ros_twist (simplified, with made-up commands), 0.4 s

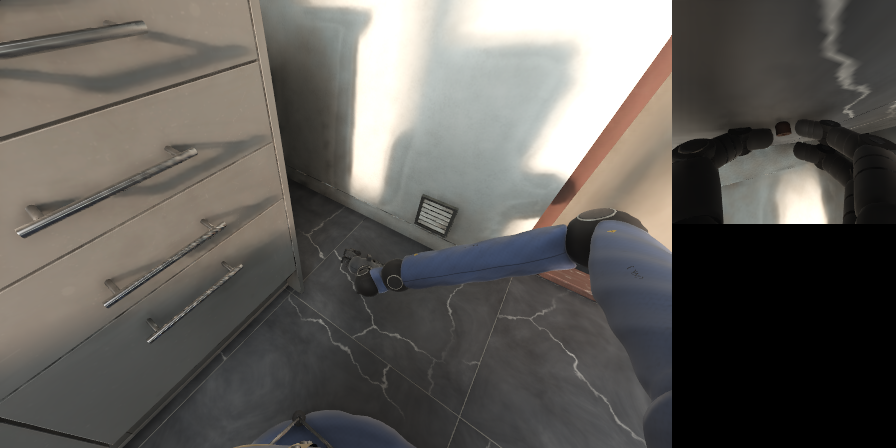R 799 27 14, 80 10 -59, 4 97 23, 24, tips 0 -24 158, 15 22 159, -15 22 160. Base. Head 10 45. Camera 133 12 865, 69 12 -71, 17 -99 0

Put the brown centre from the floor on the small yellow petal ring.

twist: {linear: {x: -0.002, y: 0.000, z: 0.004}, angular: {x: 0.00, y: 0.00, z: 0.00}}
gripper: {position: 0.011}
thumb: {thumb_x: 0.000, thumb_y: 0.023, thumb_z: 0.000}
index: {index_x: 0.000, index_y: -0.022, index_z: -0.001}
middle: {middle_x: 0.000, middle_y: -0.021, middle_z: -0.001}
cmd_vel: {linear: {x: 0.000, y: 0.000}, angular: {z: 0.000}}
head: {pan: 0.00, tilt: 0.00}
